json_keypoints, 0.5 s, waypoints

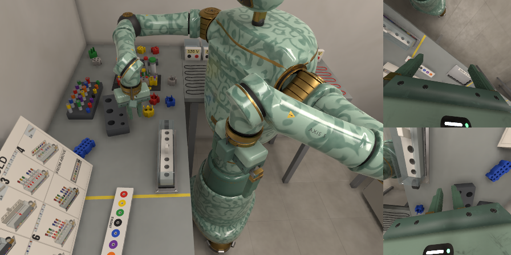R 430 -121 161, -1 -7 -100, 100 -8 -1, 22. L 356 330 327, 1 0 -100, 0 100 0, 110. Base. Camera 619 559 805, -38 -59 -72, -87 50 5
{"right": {"points": [431.7, -113.0, 280.5, 409.7, -119.3, 160.9, 451.2, -122.5, 160.6]}, "left": {"points": [354.8, 329.7, 446.9, 355.5, 394.7, 326.9, 355.5, 264.7, 326.9]}, "base": [0.0, 0.0, 0.000]}

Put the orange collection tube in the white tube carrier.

{"right": {"points": [504.6, -278.1, 279.1, 492.3, -304.9, 161.0, 530.4, -288.2, 160.6]}, "left": {"points": [355.0, 329.6, 447.1, 355.6, 394.6, 327.1, 355.7, 264.6, 327.1]}, "base": [0.1, -0.1, 0.000]}
